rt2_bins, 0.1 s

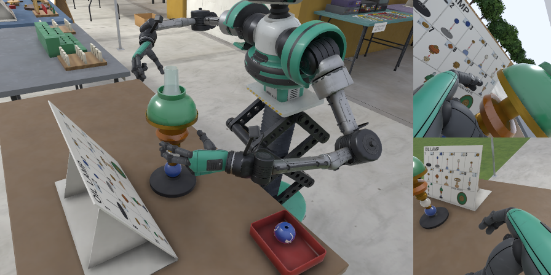R 478 -169 200, -27 64 -72, 92 40 0, 75, tips 15 1 125, 24 92 126, 6 91 125, -10 40 66, -22 39 60. L 510 271 180, 26 -97 -1, -97 -26 0, 96, tips 16 12 123, 24 -106 124, 6 -106 125, -10 -41 61, -22 -40 55. Base. Camera 726 886 618, -35 -76 -55, -92 39 5

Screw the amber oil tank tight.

0 128 128 128 128 128 128 55 128 128 128 128 128 128 128 128 128 128 128 128 128 128 128 125 141 128 128 128 127 0 128 128 128 128 128 128 128 128 128 128 128 128 128 128 128 128 128 128
